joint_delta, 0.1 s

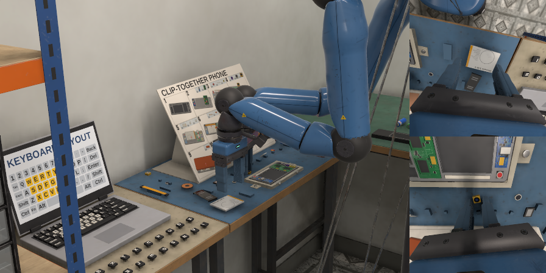R joints -39 14 81 0 -96 28, 427 63 15, 0 0 -100, -19 98 0, 21. L joints 11 -14 123 0 -108 -11, 334 266 66, 0 0 -100, 0 100 0, 65. Torso joints 771. Base. Camera -528 1428 706, 60 -73 -33, -78 -62 -3

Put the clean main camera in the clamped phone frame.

R500501499500501500489 L500501500500499577500 B500500500
